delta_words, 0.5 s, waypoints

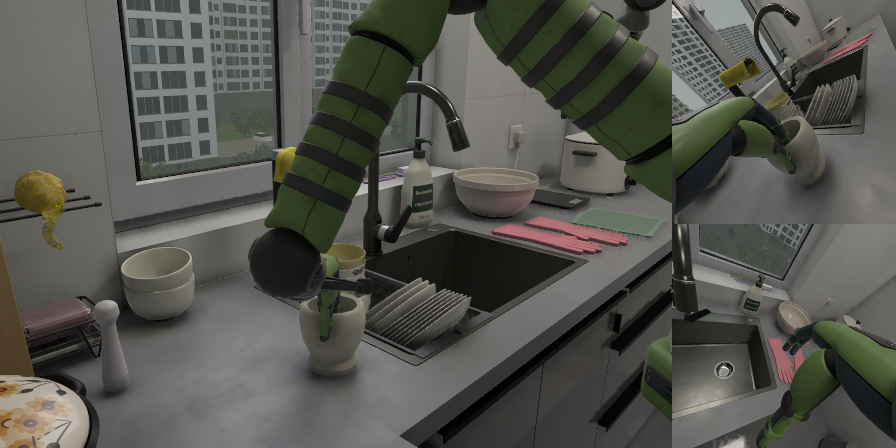R 501 107 1099, 0 100 0, -12 0 99, 118, tips 15 -28 141, 23 110 144, 6 110 144. L -16 380 733, 5 93 37, -13 37 -92, 10, tips 14 -28 146, 22 -52 144, 6 -54 144. Camera 474, 0 29 96, 100 0 0

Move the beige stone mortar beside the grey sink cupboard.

R right 0 tipaway 0 L right 1 down 3 near 1 tipaway 0 close 10t505472497i498515493m499511494
